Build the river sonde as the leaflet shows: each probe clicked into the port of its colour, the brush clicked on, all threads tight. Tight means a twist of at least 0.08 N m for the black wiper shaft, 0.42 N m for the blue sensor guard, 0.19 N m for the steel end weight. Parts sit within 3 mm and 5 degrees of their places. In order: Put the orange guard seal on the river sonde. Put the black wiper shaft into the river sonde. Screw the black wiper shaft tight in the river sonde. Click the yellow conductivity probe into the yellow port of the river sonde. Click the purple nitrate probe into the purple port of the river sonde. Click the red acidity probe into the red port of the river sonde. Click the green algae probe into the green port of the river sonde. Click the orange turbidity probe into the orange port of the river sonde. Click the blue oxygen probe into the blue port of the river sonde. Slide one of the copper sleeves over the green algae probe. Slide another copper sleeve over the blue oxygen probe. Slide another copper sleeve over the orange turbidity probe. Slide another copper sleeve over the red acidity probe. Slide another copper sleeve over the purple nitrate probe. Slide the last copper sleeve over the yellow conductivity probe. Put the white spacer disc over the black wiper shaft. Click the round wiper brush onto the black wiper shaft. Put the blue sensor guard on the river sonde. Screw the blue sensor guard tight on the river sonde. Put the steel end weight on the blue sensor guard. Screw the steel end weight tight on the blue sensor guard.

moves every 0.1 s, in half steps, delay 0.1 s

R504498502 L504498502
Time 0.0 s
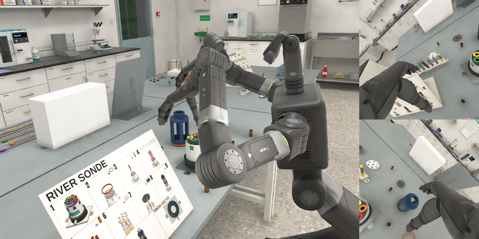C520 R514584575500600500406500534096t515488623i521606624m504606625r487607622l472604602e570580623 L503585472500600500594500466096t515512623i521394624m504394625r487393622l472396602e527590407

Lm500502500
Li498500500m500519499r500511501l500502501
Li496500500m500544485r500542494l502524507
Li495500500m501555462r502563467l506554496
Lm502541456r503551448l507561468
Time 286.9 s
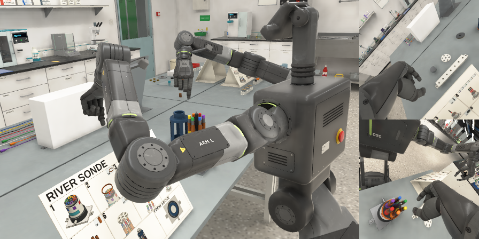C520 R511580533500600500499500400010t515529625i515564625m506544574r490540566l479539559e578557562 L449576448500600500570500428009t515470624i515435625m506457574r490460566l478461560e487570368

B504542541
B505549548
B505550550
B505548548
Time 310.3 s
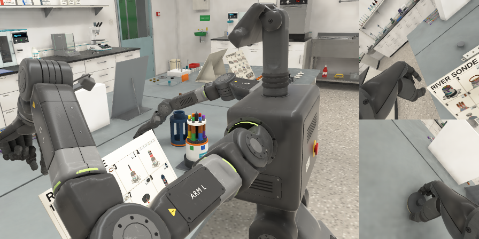C520 R459655577500600500402500519066t515512627i521591627m504594625r487599621l473595607e554579555 L429576386500600500585500448009t515470624i515435625m506457574r490460566l478461560e486570319

Rt499478496i501510498
Rt500495499i500503500
R497498501t500503500i500499500
R495498502t500505501
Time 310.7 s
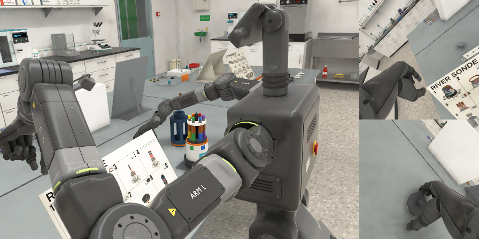C520 R459655577500600500402500519093t515491623i521601625m504598625r487599621l473595607e554579555 L429576386500600500585500448009t515470624i515435625m506457574r490460566l478461560e486570319

R496498500i500498500
hold
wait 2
Rt500507500i500494500m500494500r500494500l499494502
Rt500512500i500488500m500489500r500488500l499489502
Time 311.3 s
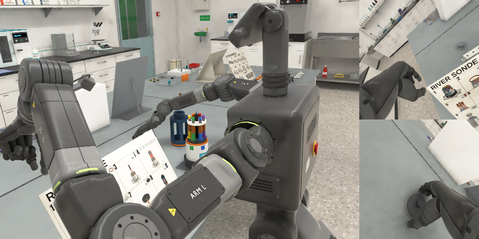C520 R458655577500600500402500519088t515495624i521598625m504598625r487599621l473595607e553579555 L429576386500600500585500448009t515470624i515435625m506457574r490460566l478461560e486570319

Rt500512500i500488500m500488500r500487500l499494502
Rt500504500i500499500m500497500r500494500
Rt500507500i500497500m500498500r500495500l500499500
Rt500515500i500493500m500497500
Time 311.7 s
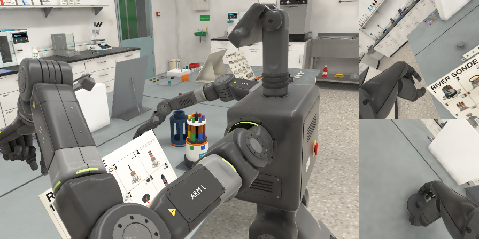C520 R458655577500600500402500519066t515506624i521587625m504587625r487586621l472587609e553579555 L429576386500600500585500448009t515470624i515435625m506457574r490460566l478461560e486570319

Rt501523498i500487499m500494499r500497500
Rm500493499
Rt501521497i499487499m500491499r500497500l500498500
Ri499486499
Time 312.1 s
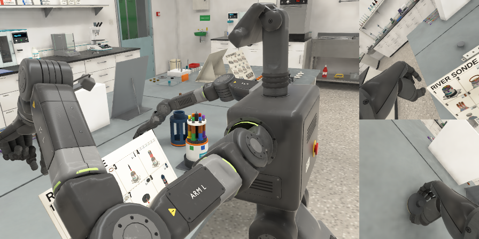C520 R458655577500600500402500519062t515510625i522586625m504587625r487583621l472585610e553579555 L429576386500600500585500448009t515470624i515435625m506457574r490460566l478461560e486570319

Rm501491499
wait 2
R502484501
R502470501
R502460501
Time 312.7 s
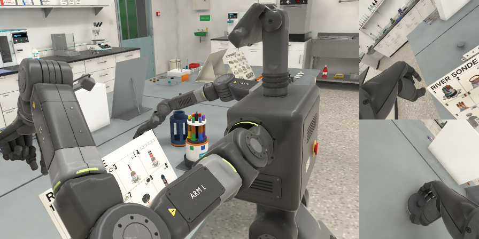C520 R458654577500600500402500519061t515510624i521586625m504587625r487581621l472583610e553579555 L429576386500600500585500448009t515470624i515435625m506457574r490460566l478461560e486570319

R504464500
R502474501
hold
hold
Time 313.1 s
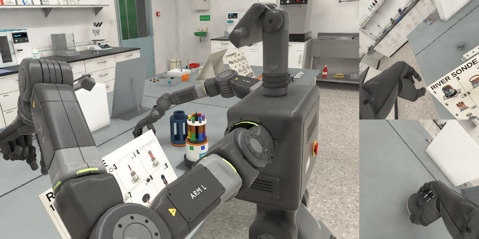C520 R458648577500600500402500519061t515510624i521586625m504587625r487581621l472583610e554575556 L429576386500600500585500448009t515470624i515435625m506457574r490460566l478461560e486570319

hold
R512486492500496500500
R523470486500490500500
R538450477500482500500
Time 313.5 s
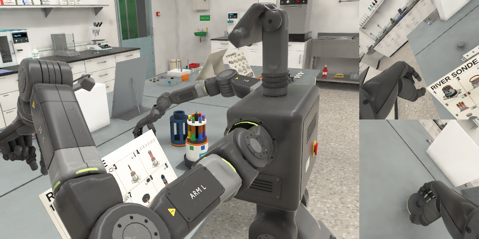C520 R459646576500600500402500517061t515510624i521586625m504587625r487581621l472583610e555575556 L428576386501600500585499448009t515470624i515435625m506457574r490460566l478461560e486570319

R548436468500474500500
R558426461500470500500e569462521
R562420457498468499500e566462517
R562418457498466499500e566466513
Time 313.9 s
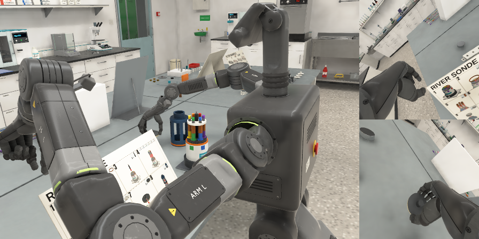C520 R469633569500600501400500499061t515510624i522586625m504587625r487581621l472583610e567569560 L429576386500600500585500448009t515470624i515435625m506457574r490460566l478461560e486570319

R562416457498466499500
R562418457498466499500
R562418457498468499500
R564418458498468499500
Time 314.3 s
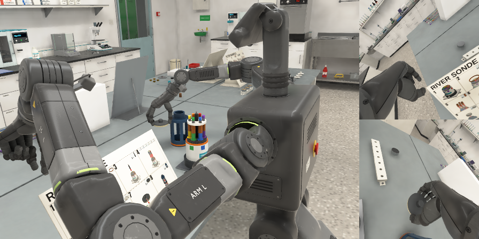C520 R481616560500600500403500476061t515510624i522586625m504587625r487581621l472583610e580563563 L429576386500600500585500448009t515470624i515435625m506457574r490460566l478461560e486570319

R564420456500466500500
R568426453501466498500e546482498
R571432450499466497500e545486497
R575438447498466499500e547490496
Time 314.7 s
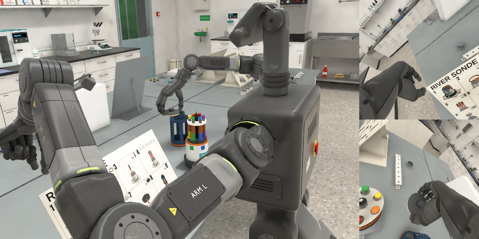C520 R495601551499600501411500454061t515510624i522586625m504587625r487581621l472583610e591560563 L429576386500600500585500448009t515470624i515435625m506457574r490460566l478461560e486570319

R577446446498466499500
R580450445498466499500
R577460446499468497500
R567474455499472497500
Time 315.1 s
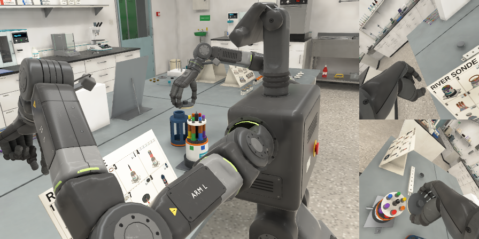C520 R511590539499600500425500434061t515510624i522586625m504587625r487581621l472583610e601559562 L429576386500600500585500448009t515470624i515435625m506457574r490460566l478461560e486570319

R550490465499478497500
R531510478498486499500
R515524489
R505520498
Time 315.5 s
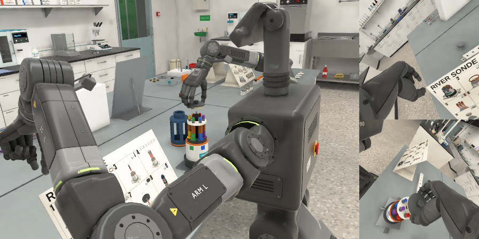C520 R520590533499600500434500425061t515510624i522586625m504587625r487581621l472583610e607561561 L429576386500600500585500448009t515470624i515435625m506457574r490460566l478461560e486570319

hold
hold
R500500500
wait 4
R499498502
R497500501
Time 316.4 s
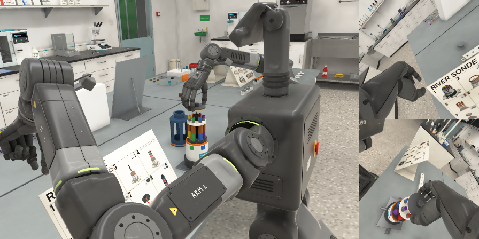C520 R520592533500600500434500425061t515510624i522586625m504587625r487581621l472583610e608562561 L429576386500600500585500448009t515470624i515435625m506457574r490460566l478461560e486570319

hold
R499500502
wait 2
R502506501
R500512500
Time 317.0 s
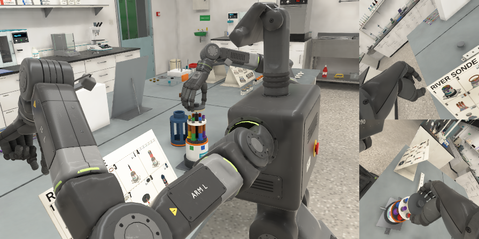C520 R520592533500600500434500425061t515510624i522586625m504587625r487581621l472583610e607562561 L429576386500600500585500448009t515470624i515435625m506457574r490460566l478461560e486570319

R500516500
R499514502
R501508503
R502502501
